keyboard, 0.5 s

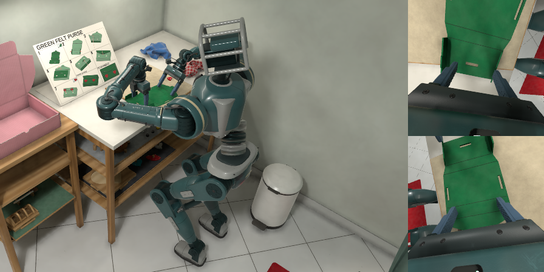R -43 1125 1686, -42 78 -46, -75 0 66, 90. L -162 1100 1537, 6 99 8, 75 1 -66, 81. Base. Camera 1154, 9 64 76, 99 -14 0

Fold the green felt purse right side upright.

L> d23 r5 s50 i12 l12 x57
